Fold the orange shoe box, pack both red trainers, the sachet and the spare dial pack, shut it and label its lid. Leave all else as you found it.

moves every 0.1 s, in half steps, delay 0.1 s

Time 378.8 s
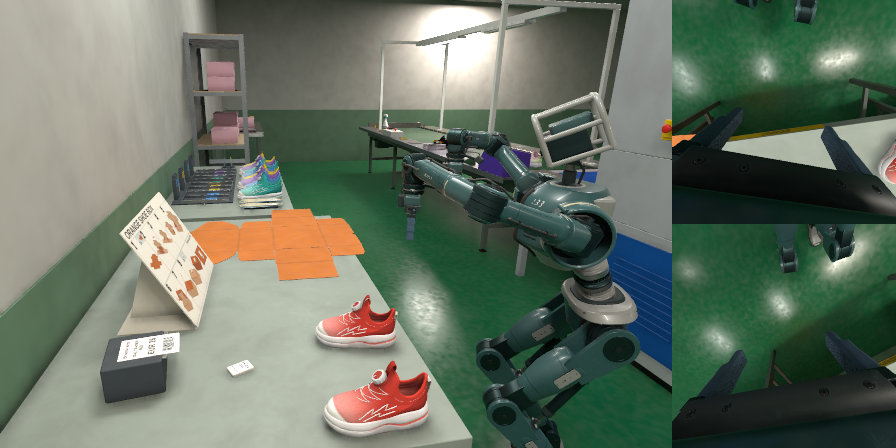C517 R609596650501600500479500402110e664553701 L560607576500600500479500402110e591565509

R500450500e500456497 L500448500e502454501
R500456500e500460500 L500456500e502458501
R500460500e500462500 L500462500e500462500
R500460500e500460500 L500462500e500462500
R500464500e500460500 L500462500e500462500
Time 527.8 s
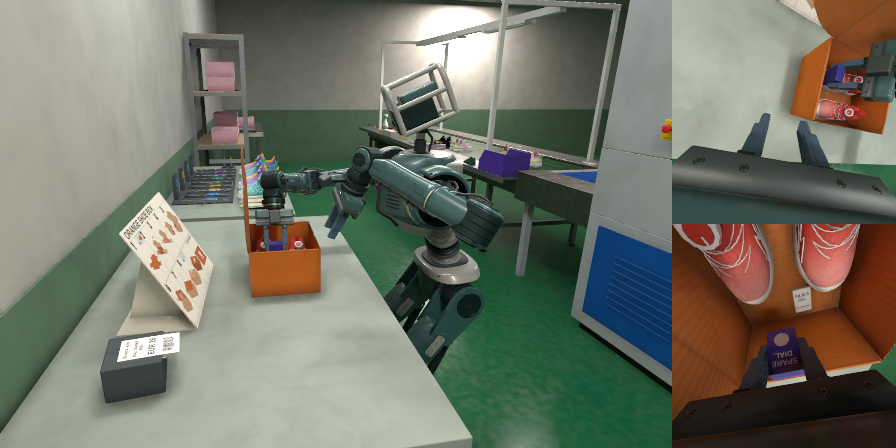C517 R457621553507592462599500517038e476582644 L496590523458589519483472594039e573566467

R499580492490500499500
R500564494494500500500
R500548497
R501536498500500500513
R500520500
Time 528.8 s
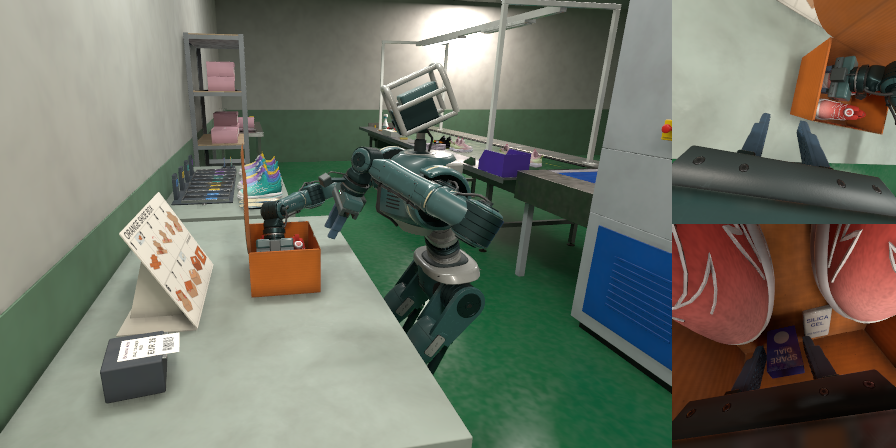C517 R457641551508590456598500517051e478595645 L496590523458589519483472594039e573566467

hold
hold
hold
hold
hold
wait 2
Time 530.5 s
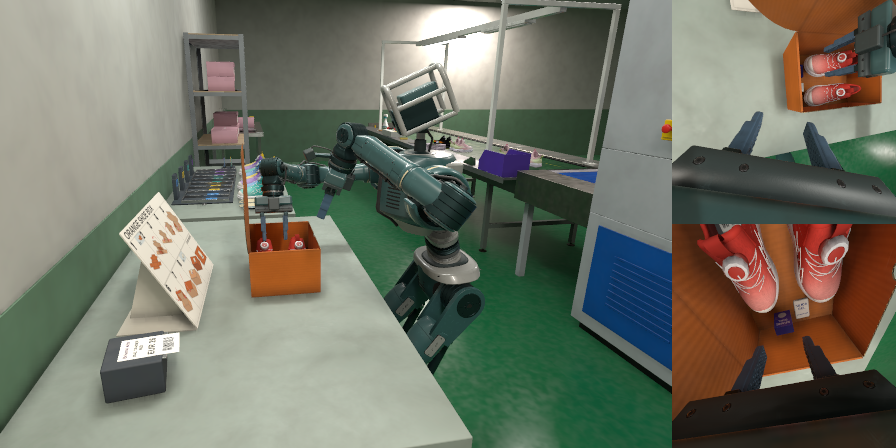C517 R455608563506595468599500517051e475578650 L491577529467592520515484598058e559558469

R491428550511472509500 L473474504493530499500
R492460556502448513500 L469480500494528500500
R489474562500436516500 L464484499493528499500
R491474560497434516500 L464486496493530499500
R491474560498434514500 L462490492496530499500e473488514
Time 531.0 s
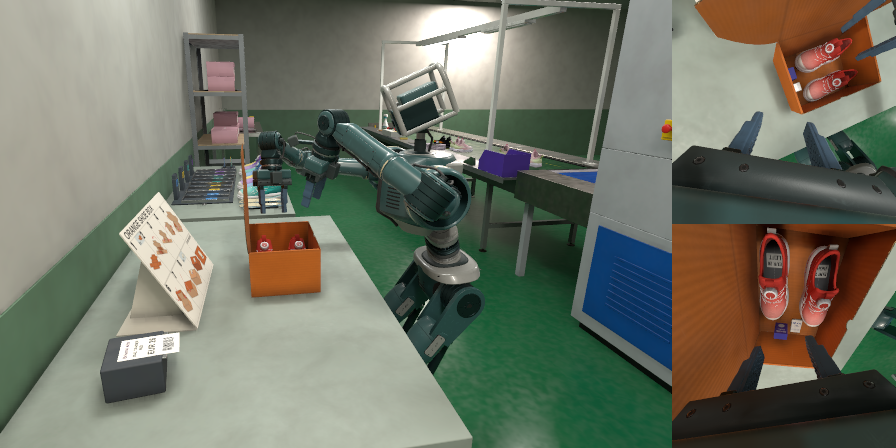C517 R452593578505597476584509554058e474567656 L483570529474594522542491590058e549553473

R489474559500434516500 L459494489496528499500
R491474560499434517500e507476548 L458494488494528500500
R491476560497436516500e510468553 L456496487494530500500
R491474560498436514500e511472546 L456494487496530499500
R489472562498434514500e514470546 L456494487496530499500
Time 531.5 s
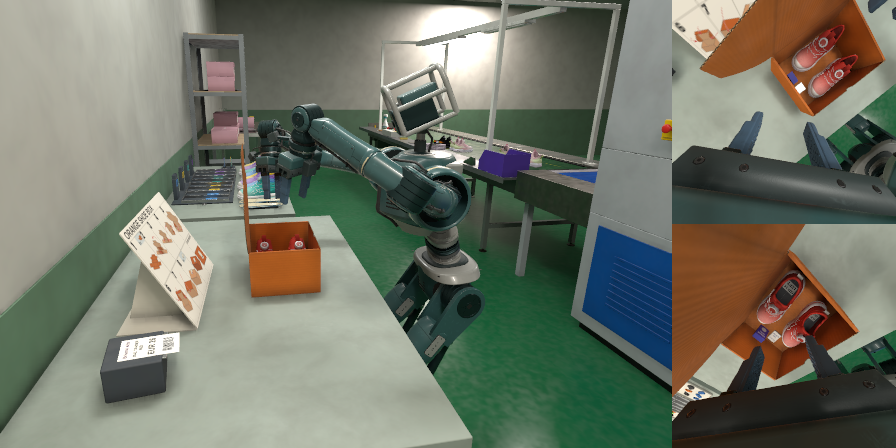C517 R449586595505597477535520592058e476563669 L471568526481595524566494575058e540551477

R488474561498434514500e513474540 L458496485494528500500
R489474559498434514500e516476540 L458496485494528500500
R491474560498434514500e519476542 L455496485494530500500
R491474560497434516500e519476540 L455496485494530500500
R491474560497434516500e520478538 L456496487496530499500
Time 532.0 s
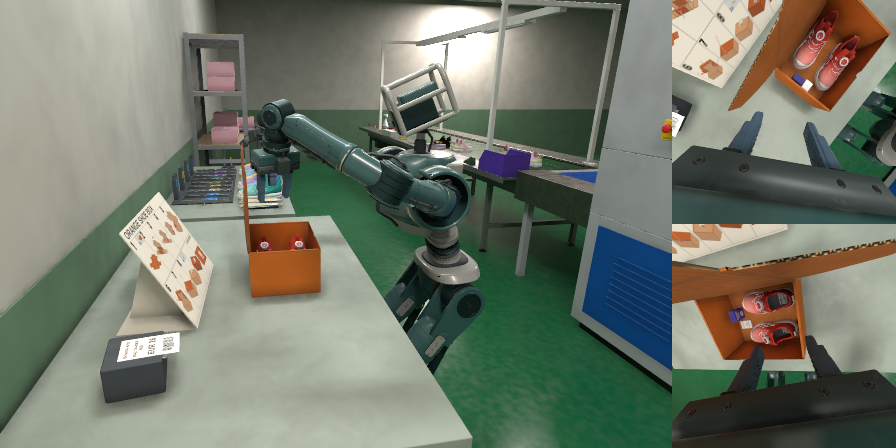C517 R447578612506597479471522593058e480555681 L459567522488596524584497554058e529549484

R489474559498434514500e521474534 L456496487496530499500
R485474555498434514500e518478526 L458498488494528500500
R480476548498434514500e515478516 L459502486494526500500
R469480539498434514500e507480501 L459504486494528500500
R458482528498434514500e502478486 L462508489496526499500
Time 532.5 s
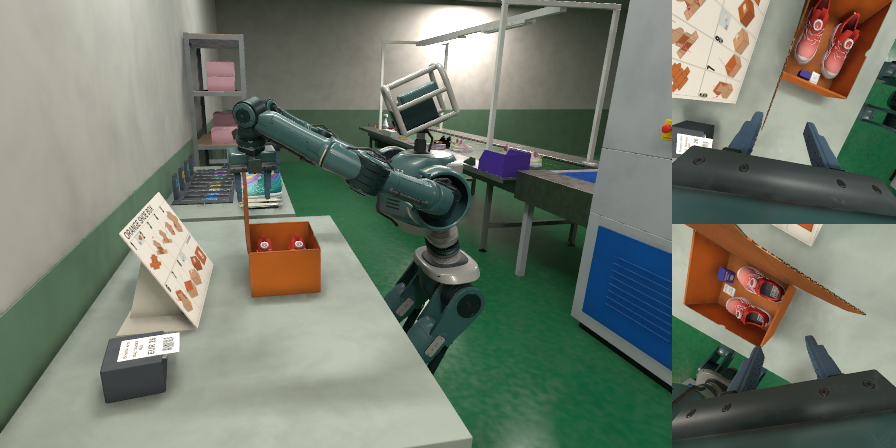C517 R442571627506598480419516557058e485549689 L447567519496597522596498529058e518546496

R447484516498434514500e493482468 L476522498497516500500
R437484509497434516500e485488453 L488538505
R436490504498434514500e482490440 L495544506499502502500
R439500501498438514500 L496544507500502500500
R457536495499456510500 L496538507500502500500
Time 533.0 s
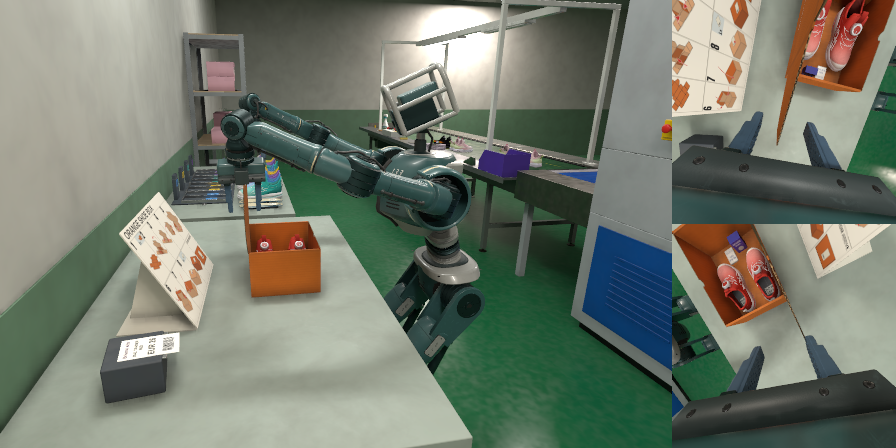C517 R427568631505598480400505499058e483545679 L442575519498598521598498519058e513548500

R479572488500476506500 L499532507
R495582485500490503500 L501530508
R502568486499498502460 L500526506500500500460
R502538491499500502460 L500516503500500500460
R501510496500500500460 L500506500500500500460
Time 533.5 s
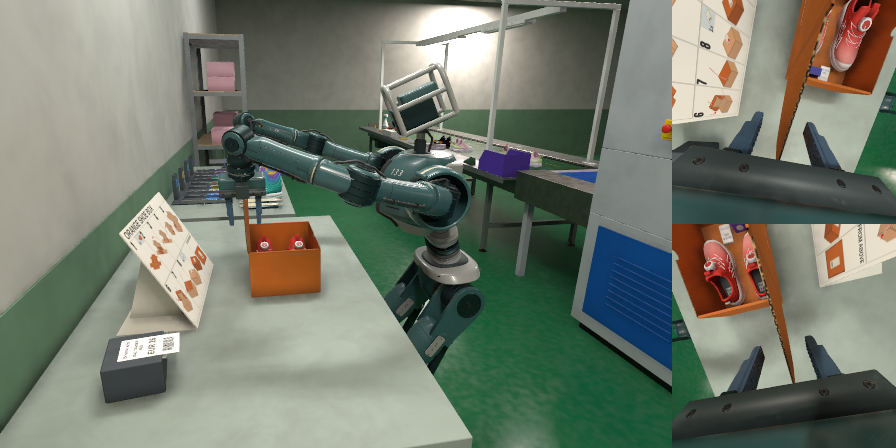C517 R423585628505598481402501482053e480552678 L442583521498598521598498518052e514553497

R500500500500500500460 L500500500500500500460
R500500500500500500460 L500500500500500500461
hold
hold
hold
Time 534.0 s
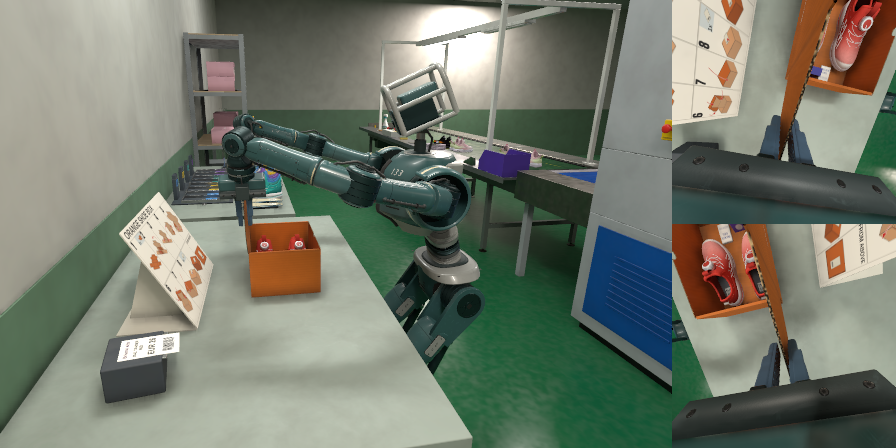C517 R423585628505598481402501482008e480553678 L442584521498598521598498518007e514554497

hold
hold
hold
hold
R520500501499524502500 L519498506500476500500
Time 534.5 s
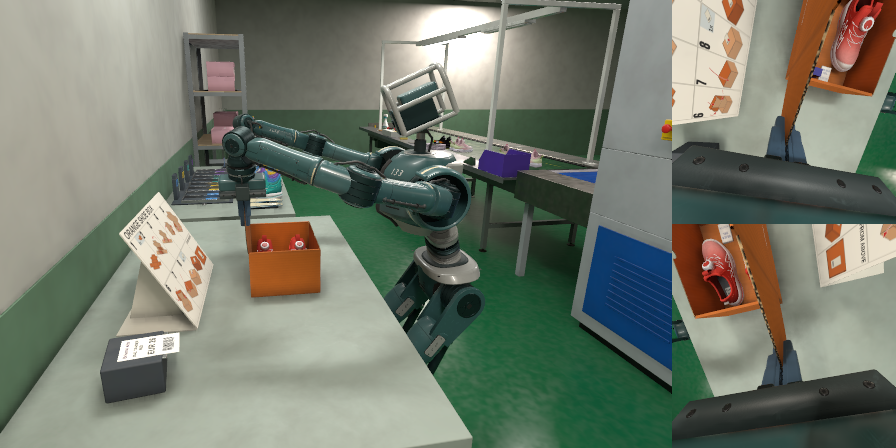C517 R423585628505598481402502482001e480553678 L442584521498598520598499518001e514554497

R538500501500548503500 L537498513500450500500
R548500496500556503500 L543498521500442500500
R545500491499556502500 L539500525500444500500
R543500487499556502500 L536500528500444500500
R543500484499556502500 L535498533500442500500
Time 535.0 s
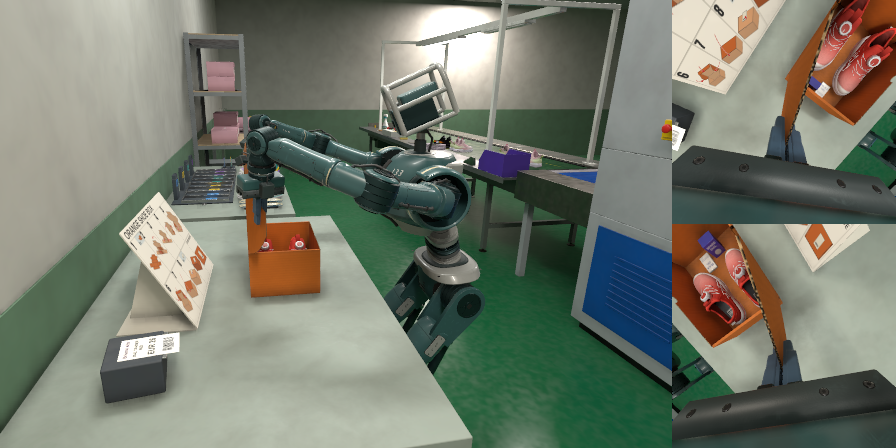C517 R433585627495598481404500527001e484553689 L451584525488598517580500559001e523554488

R541500480500556500500 L530498536500444500500
R538500474500556500500 L526498538501444498500
R534500469500556500500 L520498541500444500500e503478505
R531502466500556500500 L518500544502444501500
R531502463500554503500e498474480 L516500545502446501500
